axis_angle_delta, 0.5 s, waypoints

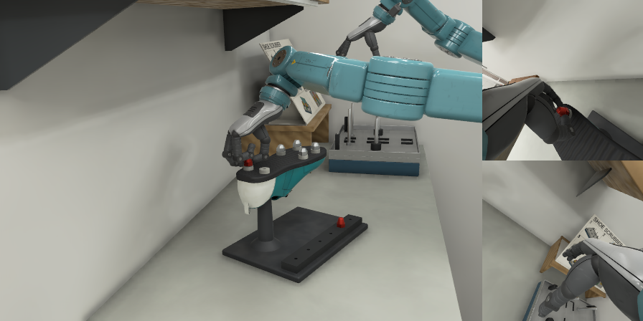R 532 -196 353, 0 0 -100, 100 0 0, 96, tips 15 -12 123, 21 106 124, 4 106 125. L 621 339 196, 1 -1 -100, -48 -88 0, 9, tips 17 -29 106, 18 -64 108, 6 -43 74. Base. Camera 197 1125 470, 47 -84 -28, -88 -48 -5

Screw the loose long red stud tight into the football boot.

right position: 0.0 0.0 0.0; rotation: 0.98 0.18 0.11 0.1
left position: 0.0 0.0 0.0; rotation: 0.05 0.03 -1.00 6.9; gripper: 0.0; thumb: 0.1 -0.5 -0.2; index: 0.1 0.6 -0.2; middle: 0.0 0.0 -0.3
base: -0.1 0.0 0.0
